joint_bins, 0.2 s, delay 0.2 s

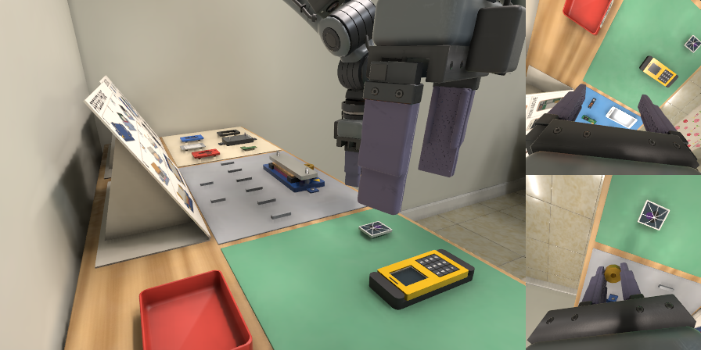R joints 60 -3 -119 79 -58 -25 -116, 285 48 65, 0 0 -100, 95 32 0, 27. L joints 21 1 13 83 -5 -101 93, 549 327 216, 5 -3 -100, -98 -18 -4, 94. Torso joints 636. Base. Camera 776 464 311, -50 -79 -35, -83 55 -5

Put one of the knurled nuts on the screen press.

135 150 121 148 136 125 116 0 128 128 128 128 128 128 128 255 128 128 128 128
